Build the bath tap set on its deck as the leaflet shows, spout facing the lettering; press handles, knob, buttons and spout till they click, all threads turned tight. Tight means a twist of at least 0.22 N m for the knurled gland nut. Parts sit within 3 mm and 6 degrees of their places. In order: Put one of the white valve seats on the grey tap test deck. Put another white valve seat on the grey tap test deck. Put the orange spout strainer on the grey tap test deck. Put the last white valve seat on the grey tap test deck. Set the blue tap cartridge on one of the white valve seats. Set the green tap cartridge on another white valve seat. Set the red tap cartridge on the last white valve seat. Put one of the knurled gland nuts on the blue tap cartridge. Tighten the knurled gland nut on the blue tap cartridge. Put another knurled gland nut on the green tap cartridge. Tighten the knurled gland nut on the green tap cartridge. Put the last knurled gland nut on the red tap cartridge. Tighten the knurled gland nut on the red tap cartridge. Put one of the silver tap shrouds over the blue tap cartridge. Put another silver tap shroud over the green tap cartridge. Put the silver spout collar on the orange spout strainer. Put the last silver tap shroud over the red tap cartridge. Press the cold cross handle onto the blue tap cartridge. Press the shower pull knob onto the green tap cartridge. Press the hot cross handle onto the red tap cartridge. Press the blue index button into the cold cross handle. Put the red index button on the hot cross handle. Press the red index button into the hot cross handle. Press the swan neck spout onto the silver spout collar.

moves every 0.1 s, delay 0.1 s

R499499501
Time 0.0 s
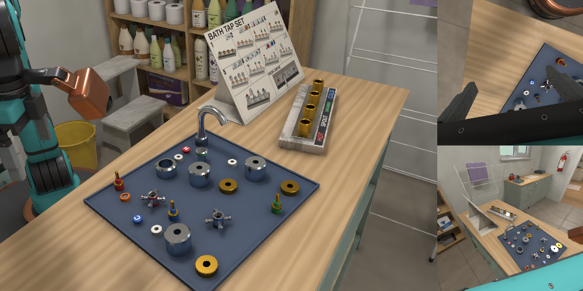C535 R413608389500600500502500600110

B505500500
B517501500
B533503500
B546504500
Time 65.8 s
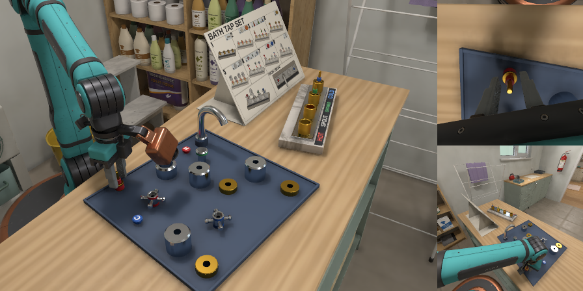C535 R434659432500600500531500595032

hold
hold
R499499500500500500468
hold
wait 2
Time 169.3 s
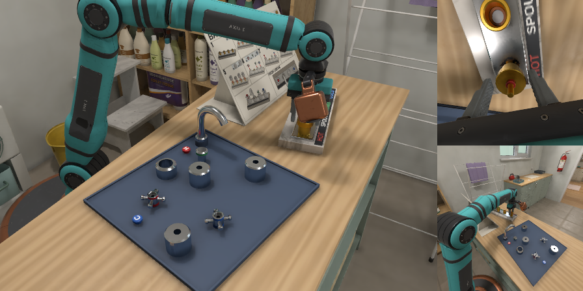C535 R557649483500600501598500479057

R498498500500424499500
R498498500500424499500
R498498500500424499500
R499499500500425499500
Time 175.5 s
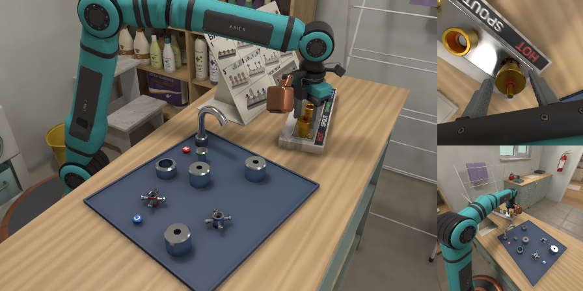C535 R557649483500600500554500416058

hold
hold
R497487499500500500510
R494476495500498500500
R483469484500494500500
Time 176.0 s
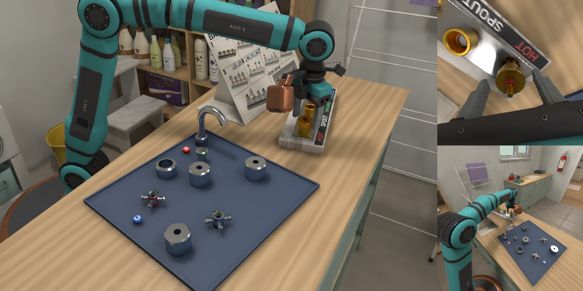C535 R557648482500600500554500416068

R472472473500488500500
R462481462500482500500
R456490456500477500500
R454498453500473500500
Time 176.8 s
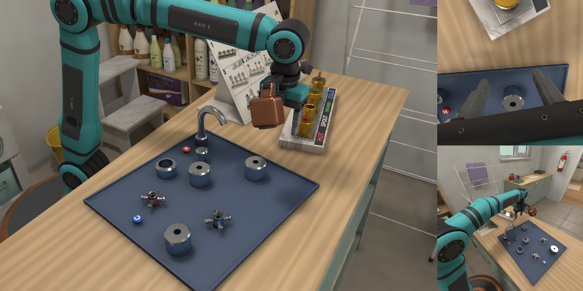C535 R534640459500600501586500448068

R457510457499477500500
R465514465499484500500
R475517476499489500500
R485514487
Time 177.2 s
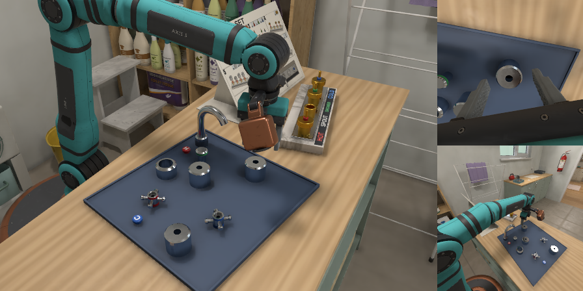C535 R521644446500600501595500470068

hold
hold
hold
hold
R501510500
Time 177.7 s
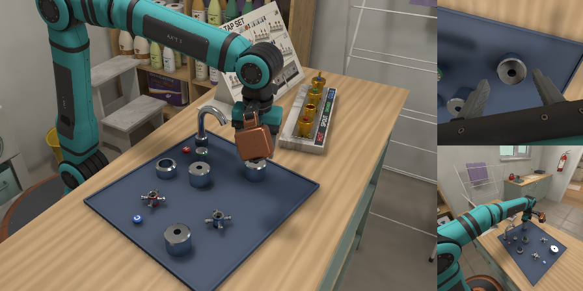C535 R519647443500600500596500473068

R502520500
R502527500
R500525501
R499517501
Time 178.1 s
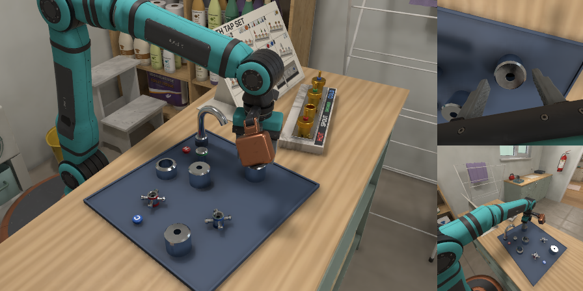C535 R519652443500600500596500473068

hold
hold
hold
hold
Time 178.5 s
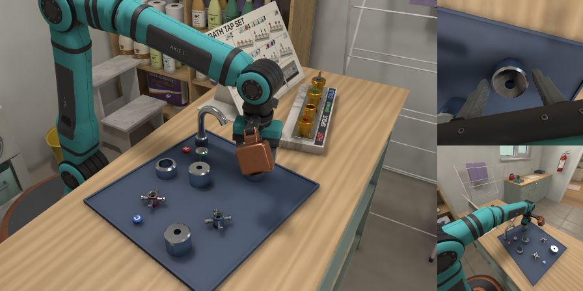C535 R519657443500600500596500473068

R499499501500500500460
R499499501500500500460
R499499501500500500460
R499498501500500500490
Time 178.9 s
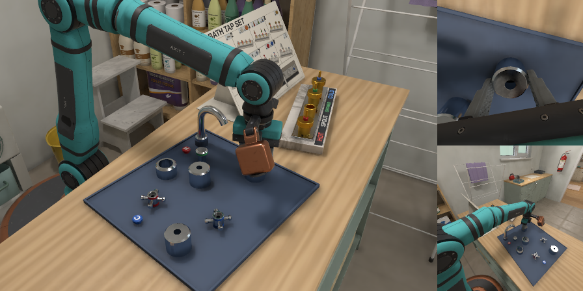C535 R519657443500600500596500473053

R499498501500500500490
R499498501500500500490
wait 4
R500485501
R501470504
R507453515500497499500
R515445530500492499500
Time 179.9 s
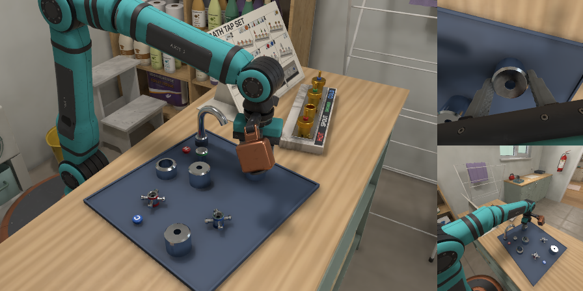C535 R520654443500600500596500473053

R525451547500486500500
R533462561500481500500
R538475570500475500500
R540482574501471500500
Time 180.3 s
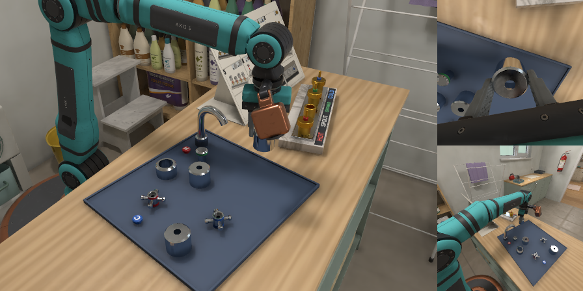C535 R526639455500600500599500485053

R540485575501468500500
R541487576501466500500
R541487576501464500500
R541487577501462499500
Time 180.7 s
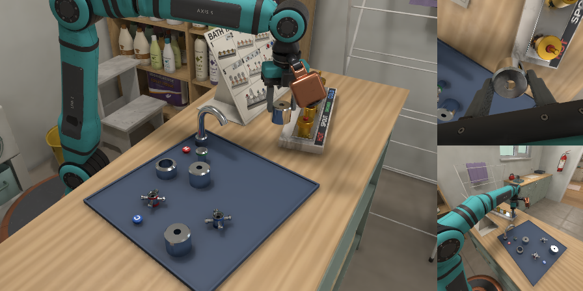C535 R540634478499600499598501518053

R541487576501462499500
R541487576501462499500
R542487576501463500500
R542488576501463500500
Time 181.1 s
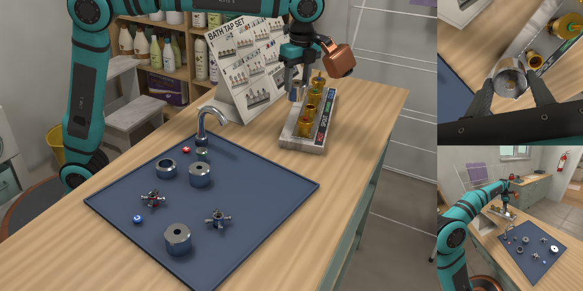C535 R553630501500600499583501556053

R542488576501465500500
R541488576501468500500
R540490573501472500500
R537494568501477500500
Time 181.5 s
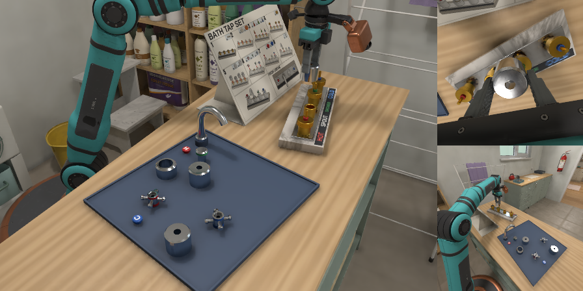C535 R567626525499600499555501584053

R530503555501483500500
R521510540501489499500
R512510523
hold
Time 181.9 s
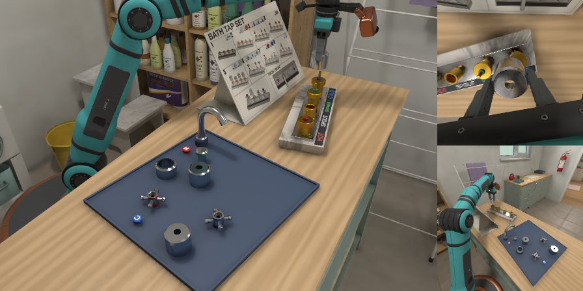C535 R577626544499600500536501593053

hold
hold
hold
hold
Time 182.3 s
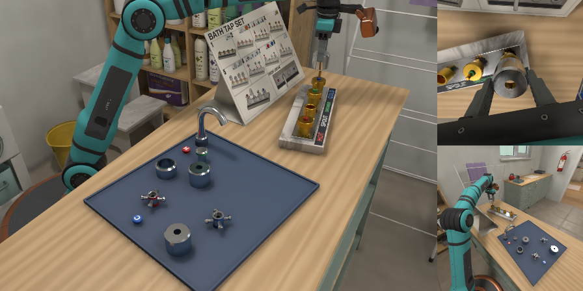C535 R579628547500600500534500594053

hold
hold
hold
R499498498
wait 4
R499509499
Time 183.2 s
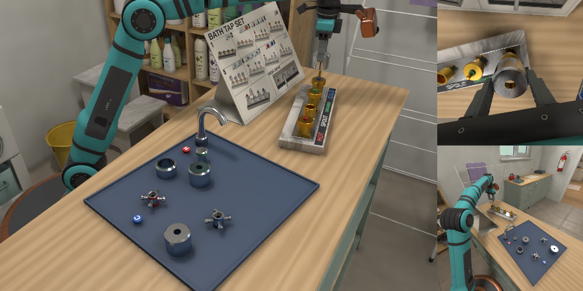C535 R579628546500600500534500594053

R500519498
R500527498
R500529498
R499525499
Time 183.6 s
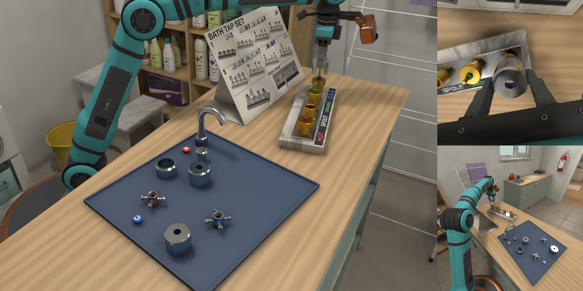C535 R579634546500600500534500594053

R499520499
R499517500
R499516500
R499516500
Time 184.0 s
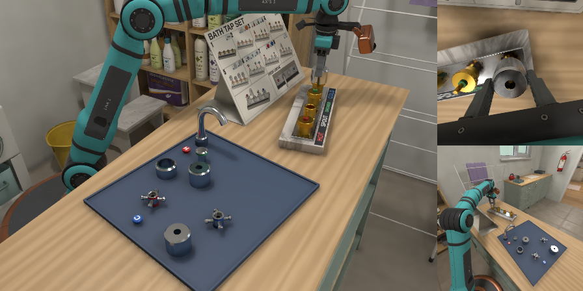C535 R579641546500600500534500594053

R499515499
R498514499
R499512499
R499509500
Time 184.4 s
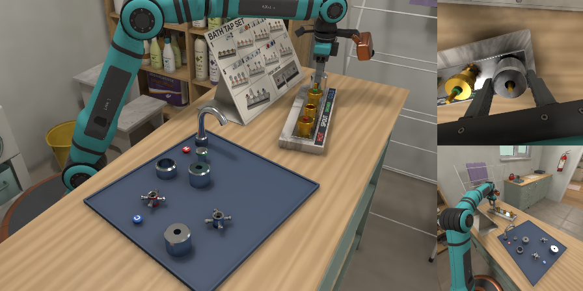C535 R579646546500600500534500594053

R499506500
R499504500
hold
hold
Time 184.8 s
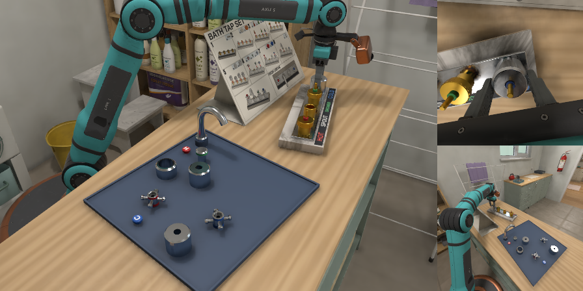C535 R579649546500600500534500594053

R499499499
hold
hold
R499499499500500500515
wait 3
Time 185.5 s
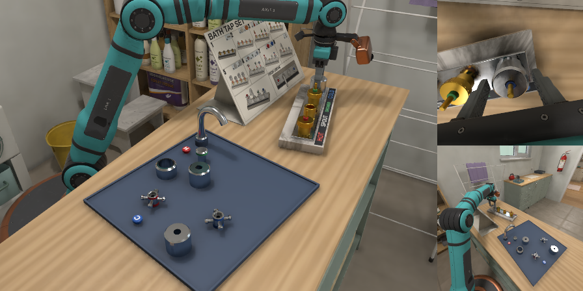C535 R579649546500600500534500594068

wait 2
R498484499
R496469496
R486453485
R474448471
R460457454
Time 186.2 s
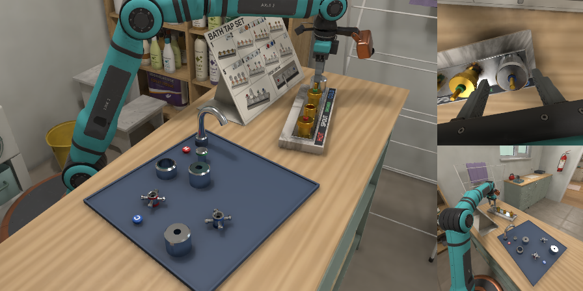C535 R578642545500600500534500594068

R450472443
R444485436
R441492433
R440495432
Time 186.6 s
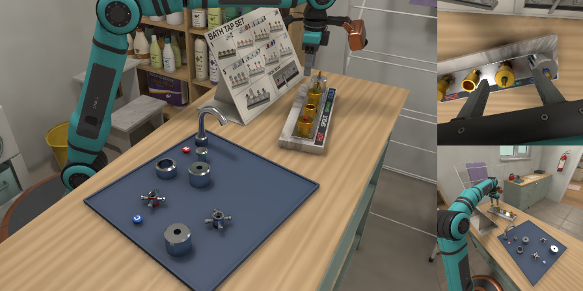C535 R565631529500600500534499594068

R440497432
R440497432
R440497432
R440497432
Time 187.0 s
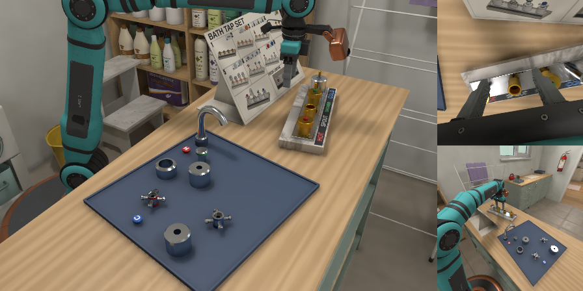C535 R546630508500600501534499594068

R440497432
R440497432
R440497433
R441497433
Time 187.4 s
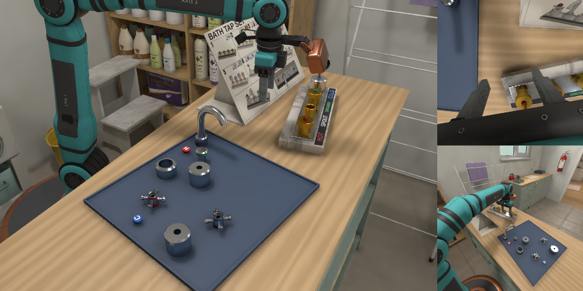C535 R527630486500600501534499594068

R441497433
R440497432499501501500
R440498432
R440501432
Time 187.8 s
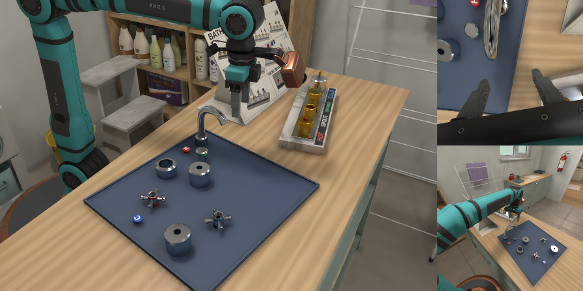C535 R508629465500600501534499594068

R443507435
R450523444
R461540456
R475547472
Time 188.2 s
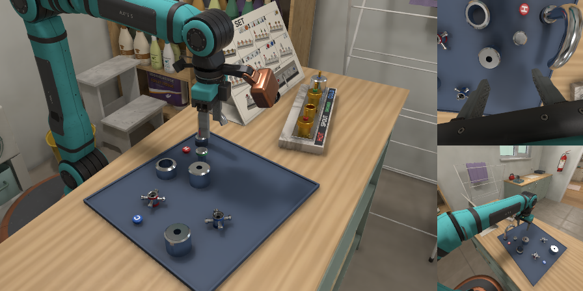C535 R490631445500600501535499594068

R486545485
R494530494
hold
R499505500
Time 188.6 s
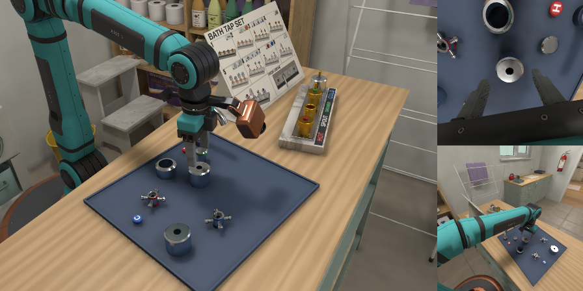C535 R484645438500600501535499594068

hold
hold
R499499501
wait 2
R499499502
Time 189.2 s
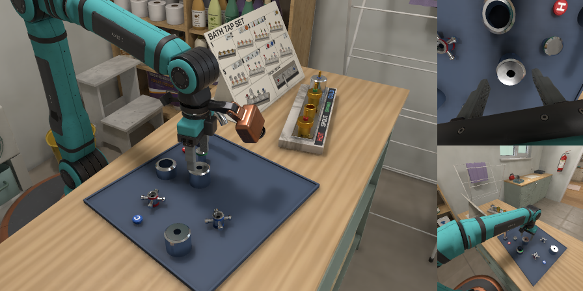C535 R484647438499600500535500594068

R499499503
hold
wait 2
R500510500
R500521500
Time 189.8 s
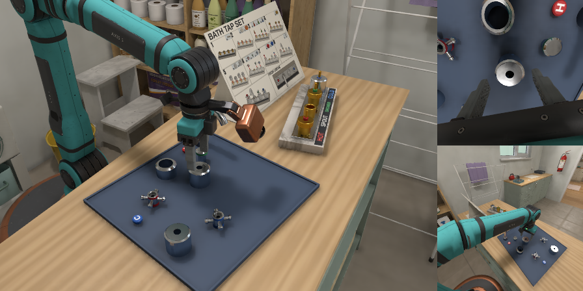C535 R484647438499600500535500594068

R500527500
R500526500
R500517500
hold
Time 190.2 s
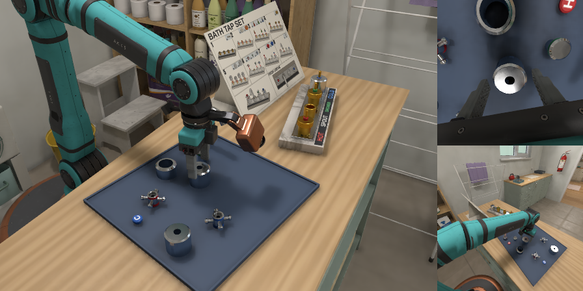C535 R484654438499600500535500594068

R499502501
hold
hold
R499499501500500499460
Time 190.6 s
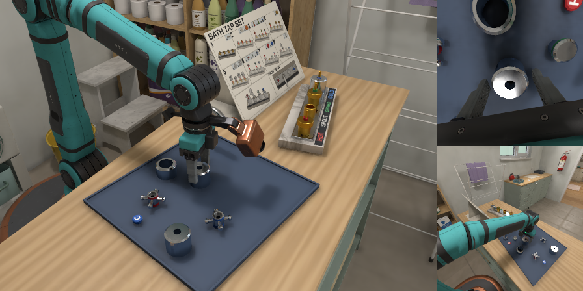C535 R484657438499600500535500594068

R499499501500500500460
R499499501500500500460
R499499501500500500490
R499499501500500500490
R499499501500500500490
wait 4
R505488505
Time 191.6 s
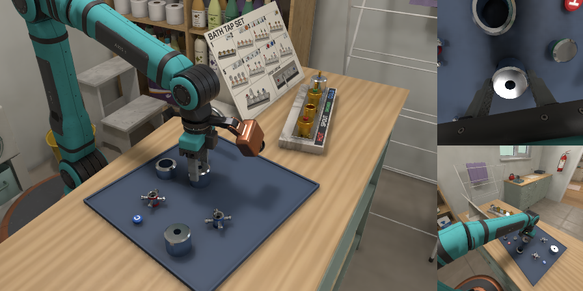C535 R484657438500600500535500594053

R513477510
R530470521
R545470532
R557474541
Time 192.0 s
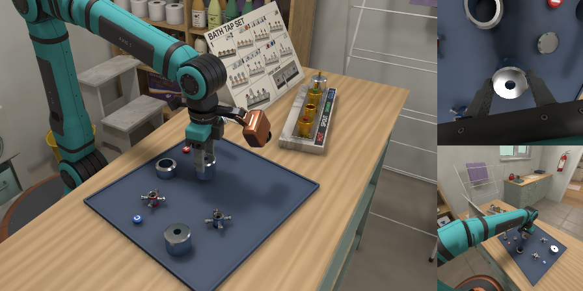C535 R489651441499600500535500594053

R563477547
R565479551
R564479554
R562479557
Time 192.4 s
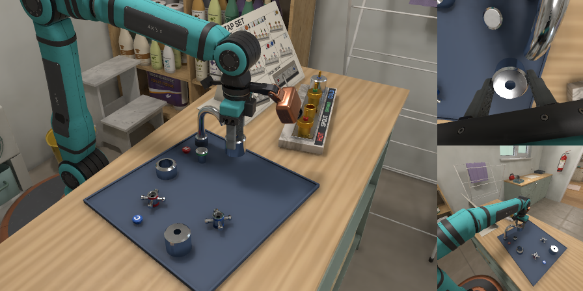C535 R509644455499600500535501594053

R560479560500499499500
R557480562
R556480564
R554480564
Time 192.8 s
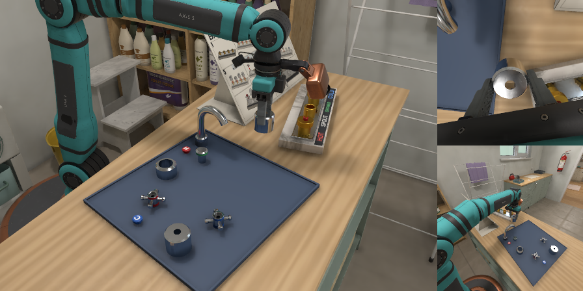C535 R529638473499600499534501594053

R553480565
R552480566
R552480567
R552480567
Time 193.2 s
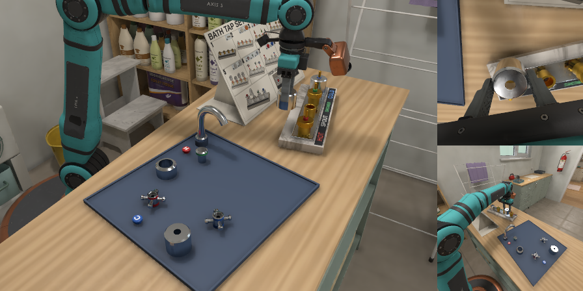C535 R546632494499600499534501594053

R551481567
R549484565
R545488560
R536497548
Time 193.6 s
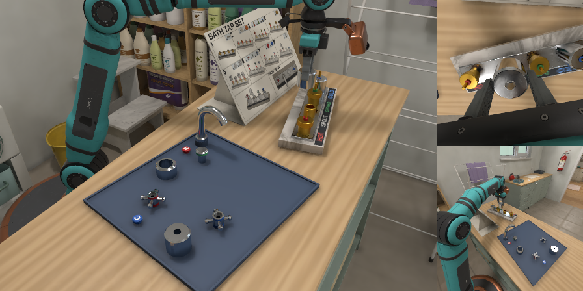C535 R563626514499600499534501594053

R526505535
R515507520
hold
hold
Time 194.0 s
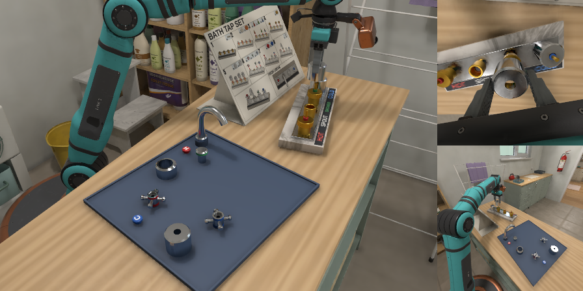C535 R571627525499600500534501594053

hold
R499499500
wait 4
R499498498
hold
hold
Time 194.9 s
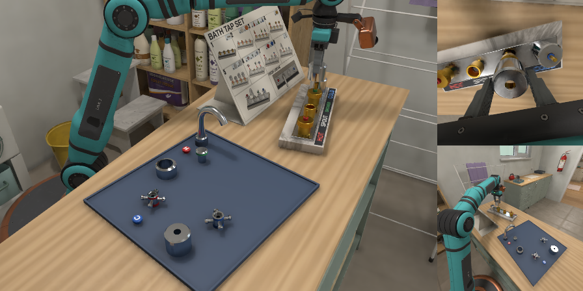C535 R571628526500600500534500594053

hold
R499499500
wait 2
R500508499
R500518499
R500527499
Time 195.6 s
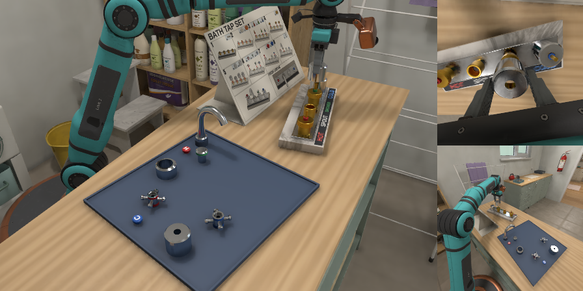C535 R572628525500600500534500594053

R499529499
R499526500
R499521500
R499517500
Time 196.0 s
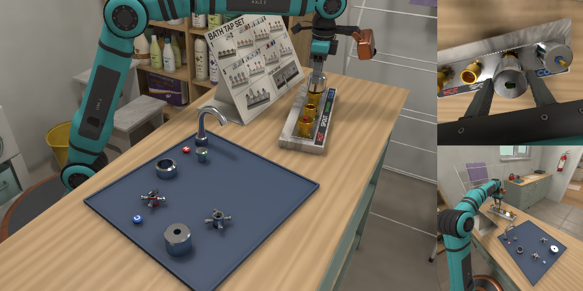C535 R572637525499600500534500594053

R499516500
R499516500
R499515500
R499514500
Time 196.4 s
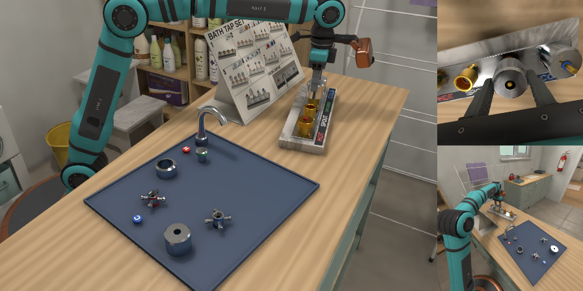C535 R572643525500600500534500594053

R499512499
R499509499
R499507499
hold
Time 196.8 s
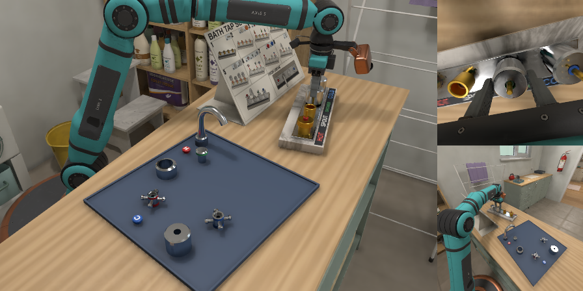C535 R572648525500600500534500594053

hold
hold
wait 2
R499500500500500500515
hold
